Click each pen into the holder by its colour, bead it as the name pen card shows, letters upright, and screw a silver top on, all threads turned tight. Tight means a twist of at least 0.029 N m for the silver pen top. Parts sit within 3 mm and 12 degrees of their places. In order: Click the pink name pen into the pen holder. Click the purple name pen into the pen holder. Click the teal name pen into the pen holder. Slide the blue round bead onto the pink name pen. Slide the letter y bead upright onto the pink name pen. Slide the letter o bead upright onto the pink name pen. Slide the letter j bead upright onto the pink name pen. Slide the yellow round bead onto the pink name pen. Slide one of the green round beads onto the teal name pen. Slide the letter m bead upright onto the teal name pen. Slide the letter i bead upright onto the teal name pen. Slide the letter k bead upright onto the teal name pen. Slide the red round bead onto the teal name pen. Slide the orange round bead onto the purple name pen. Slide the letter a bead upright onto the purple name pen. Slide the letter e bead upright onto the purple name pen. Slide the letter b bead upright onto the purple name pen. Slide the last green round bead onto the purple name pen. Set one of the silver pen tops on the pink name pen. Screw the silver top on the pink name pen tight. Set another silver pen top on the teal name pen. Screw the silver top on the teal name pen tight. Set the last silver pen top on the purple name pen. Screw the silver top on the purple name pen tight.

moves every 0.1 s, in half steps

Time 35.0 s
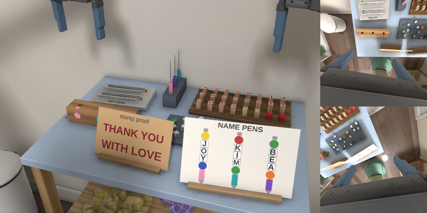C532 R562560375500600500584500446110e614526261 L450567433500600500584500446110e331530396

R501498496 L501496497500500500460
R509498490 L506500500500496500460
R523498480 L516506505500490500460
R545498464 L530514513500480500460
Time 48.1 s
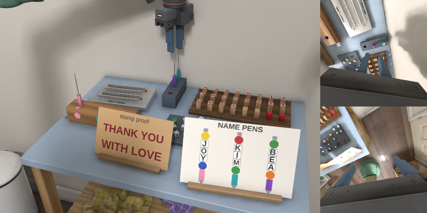C532 R587560355500600500584500446110e622533237 L508597476500600500576500565026e396535415

L497500499
L497510499500502500500
L497522497500504500500
L497544497
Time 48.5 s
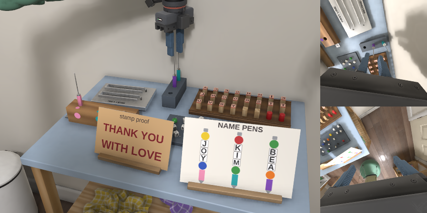C532 R587560355500600500584500446110e622533237 L508601476500600500577500564026e396536415

L497566499
L497574499e520538510
L497570499
L499552498
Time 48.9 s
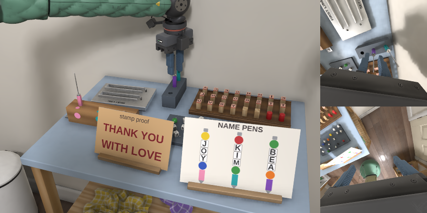C532 R587560355500600500584500446110e622533237 L508617476500600500577500564026e396542417

L497530499
L497512497
hold
hold
L499496498500500500474
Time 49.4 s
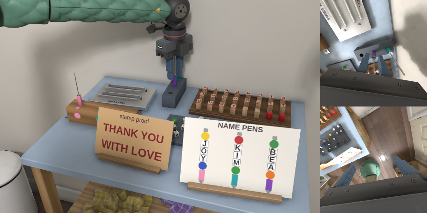C532 R587560355500600500584500446110e622533237 L508620476500600500577500564026e396544418

hold
hold
hold
hold
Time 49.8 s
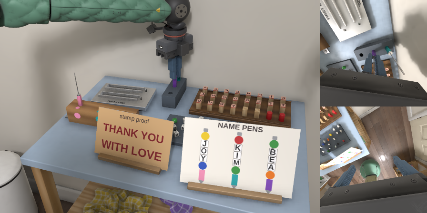C532 R587560355500600500584500446110e622533237 L508620476500600500577500564010e396544418

hold
L497494499
L497480499
L497460497
L490434491
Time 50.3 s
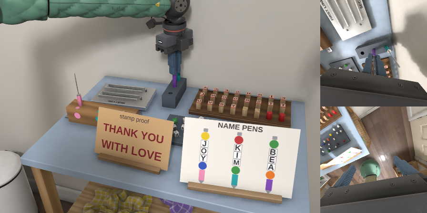C532 R587560355500600500584500446110e622533237 L508616476500600500577500564010e395543417

L478422478e491472492
L454438457e457472491
L430474437e432486493
L423492429e422498493
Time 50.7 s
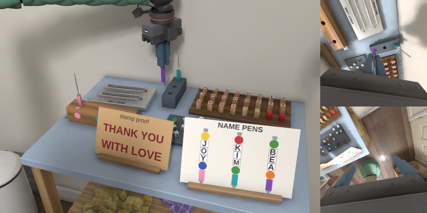C532 R586560355500600500584500446110e622533237 L497604464500600501577500564010e383536414

L423496427e421502491
L422498425e422502488
L423498427e426506487
L424494426e427508485
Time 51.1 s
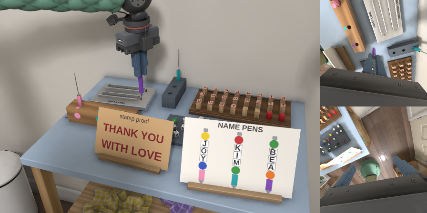C532 R586560355500600500584500446110e622533237 L481604448500600500577500564010e362535411

L428496429e431510483
L443498443e449510488
L464498463
L483498482
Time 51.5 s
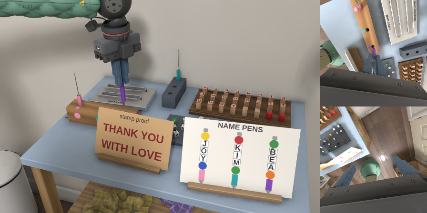C532 R586560355500600500584500446110e622533237 L470604438500600500577500564010e348536406

hold
hold
hold
L501512496
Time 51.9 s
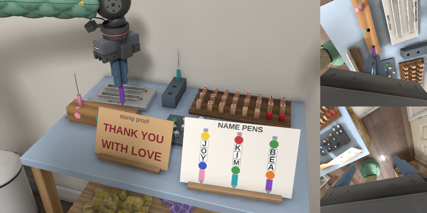C532 R586560355500600500584500446110e622533237 L470604438500600500577500564010e347536406

L501526496
L501532497
L499530498
L499522498
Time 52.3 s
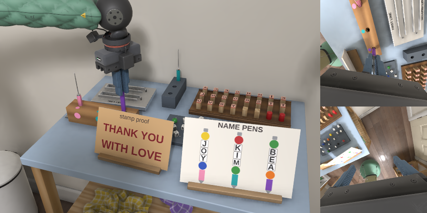C532 R586560356500600500584500446110e622533237 L470611438500600500577500564010e348539407

L499516498
L499520496e515504508
L499528496
L499526498
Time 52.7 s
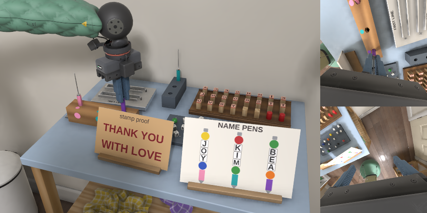C532 R586560355500600500584500446110e622533237 L470616437500600500577500564010e348540408

L499524498
L499520498
L499516498
L499524498
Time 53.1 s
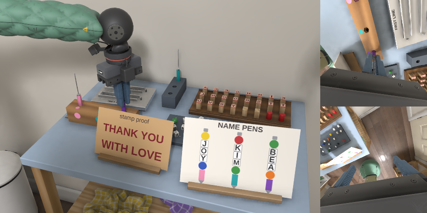C532 R586560355500600500584500446110e622533237 L470619438500600500577500564010e349542409

L499532498
hold
L499524498
hold
hold
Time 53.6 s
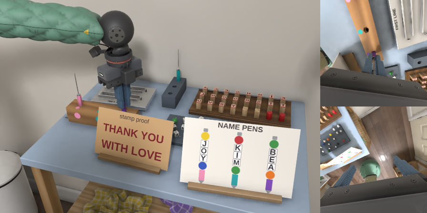C532 R586560355500600500584500446110e622533238 L470621437500600500577500564010e349542409

L497506499
L497494499
L499492498
hold
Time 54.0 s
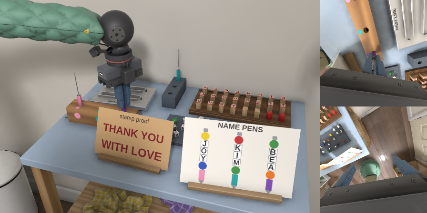C532 R587560356500600500584500446110e622533237 L470621438500600499577501564010e349543409

hold
hold
L499492498502500499516
Le516494503
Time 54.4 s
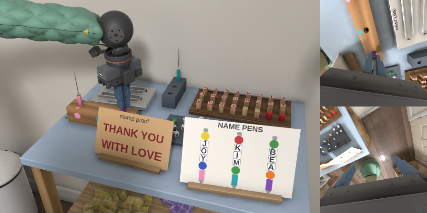C532 R586560355500600500584500446110e622533237 L470621438500600500577500564010e348543409

hold
hold
L499496498
L499482498
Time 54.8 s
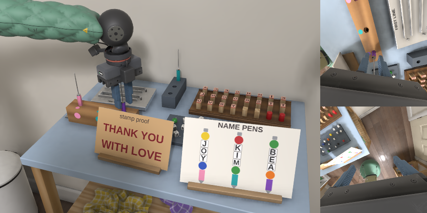C532 R586560355500600500584500446110e622533237 L470620438500600500577500564026e348541408

L499462498
L499434498500502500500
L503410501e515470495
L510404509501506502500e524464496
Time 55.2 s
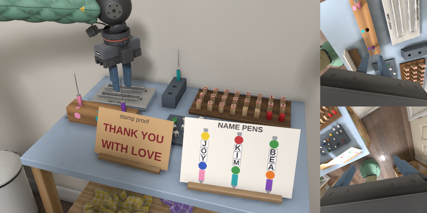C532 R586560355500600500584500446110e622533237 L471604438500600500578500563026e348537407

L517412520503514503500e537470502
L531446534503522503500e553484512
L543478547505530503500e567492517
L546498554506534504500e572498520
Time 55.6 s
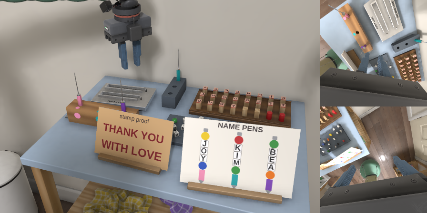C532 R587560355500600500584500446110e622533237 L478595447498600503588500547026e356532408

L546498556508534504500e572502520
L546498554507534502500e570506519
L545498552509534501500e570510519
L547498552509534501500e569512517
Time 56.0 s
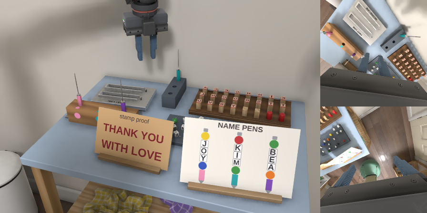C532 R586560355500600500584500446110e622533237 L489595460498600509598500522026e369532411

L548500555508534499500e571512516
L546500556508534499500
L546500554508534499500
L548498554508534499500
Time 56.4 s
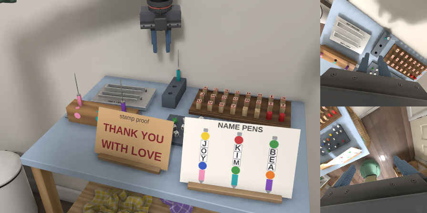C532 R587560355500600500584500446110e622533237 L498595471500599514600500499026e380534414

L548498554508534499500
L547498552508534499500
L544502549508532497500e566522509
L534504539506524498500
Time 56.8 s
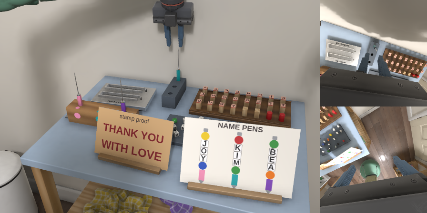C532 R587560355500600500584500446110e622533237 L510596484505598518596500472026e392537415

L521506525504516499500
L508502510
hold
L497496497502500499500
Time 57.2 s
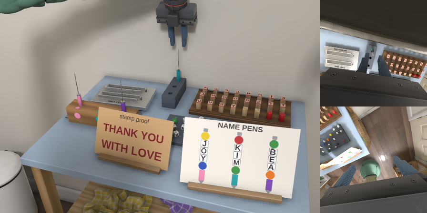C532 R587560355500600500584500446110e622533237 L512597486507598519594500467026e395538416

hold
L497500499
L497508499
L497522497499502498500
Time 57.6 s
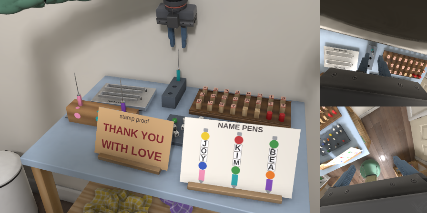C532 R587560355500600500584500446110e622533237 L512599486507598520594500466026e395539416

L497546497
L497566499
L497574499
L497572499e520538510
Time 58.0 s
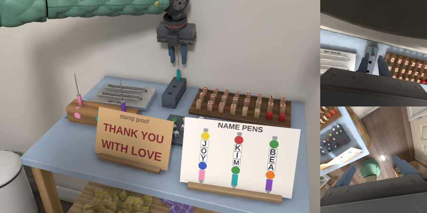C532 R587560355500600500584500446110e622533237 L512614486507598519594500466026e394545418

L497550499
L497530497
L497512497
hold
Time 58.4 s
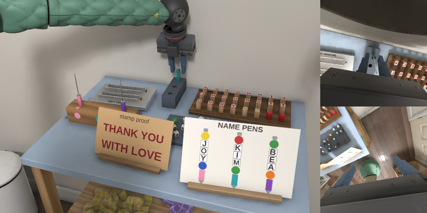C532 R587560355500600500584500446110e622533237 L511620486507598519594500466026e394548419

L500496500500500500474
hold
L497498499
hold
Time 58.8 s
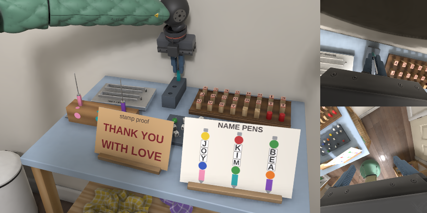C532 R587560355500600500584500446110e622533237 L512620486507598519594500466010e394548419

hold
hold
L497494499
L497480499
L497462499
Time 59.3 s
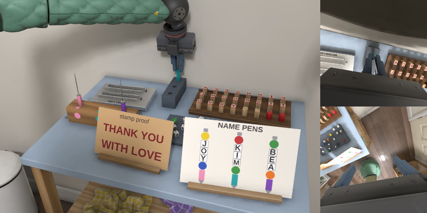C532 R587560355500600500584500446110e622533237 L511618486508598519594500466010e394548418

L492436494
L482422485
L456436469e466476493
L430466450e436482492
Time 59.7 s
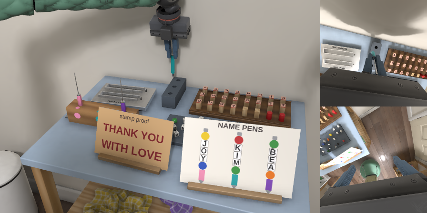C532 R587560355500600500584500446110e622533237 L505605481507598520594500466010e388541417

L418486443
L415494442
L417496442
L417494442e423504486
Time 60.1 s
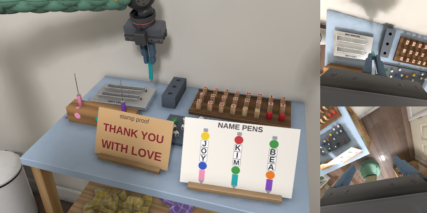C532 R586560355500600500584500446110e622533237 L487603468508598520594499466010e366540413

L416496440e422504482
L416494440e423508479
L417496442
L419496441
